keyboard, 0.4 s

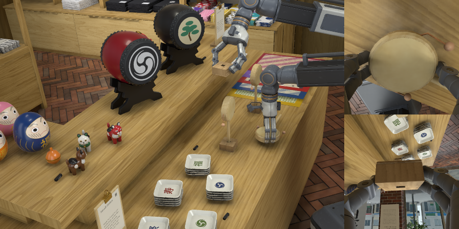R 137 563 1323, -42 71 -56, 81 1 -59, 52, tips 0 -36 145, 12 32 147, -12 32 147. L 306 877 1369, -1 100 -1, 6 1 100, 87, tips 0 55 145, 12 -49 146, -12 -49 147. Camera 1535, -4 49 87, 100 8 0

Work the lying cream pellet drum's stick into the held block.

R> x15 L> a17 r81 s34 k7 e15 j9 x15
